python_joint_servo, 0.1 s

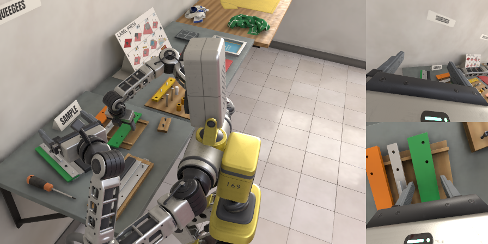R joints 113 28 -117 98 -81 95 156, 443 -192 886, -1 -41 -91, -100 4 0, 66. L joints 66 57 5 124 -98 81 23, 398 259 1258, 86 -50 -7, -50 -87 2, 110. Torso joints 300. Base. Camera -77 853 1861, 19 -75 -63, -96 -29 5
right.servo_j([1.981, 0.484, -2.033, 1.715, -1.412, 1.659, 2.722])
right.gripper.move(0.066)
left.servo_j([1.151, 0.993, 0.083, 2.166, -1.714, 1.413, 0.407])
left.gripper.move(0.110)
torso.move(0.300)
base.move(0.000, 0.000, 0.000)

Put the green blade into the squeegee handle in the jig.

right.servo_j([1.977, 0.484, -2.035, 1.715, -1.415, 1.656, 2.724])
